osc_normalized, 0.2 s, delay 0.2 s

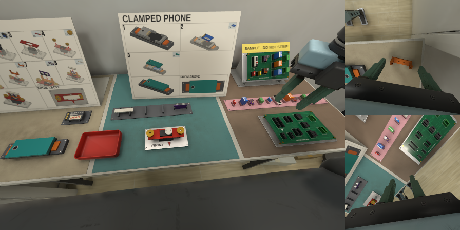R 380 -323 179, 0 0 -100, -63 -78 0, 38. L 354 664 52, -1 -1 -100, 29 96 -1, 88. Base. Camera 212 -7 406, 56 -6 -83, -10 -99 0

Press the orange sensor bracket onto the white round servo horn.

[0.000, 0.000, 0.000, 0.000, 0.000, 0.000, 0.30, 0.026, -0.019, -0.068, 0.000, 0.000, 0.000, -0.59, 0.000, 0.000, 0.000]
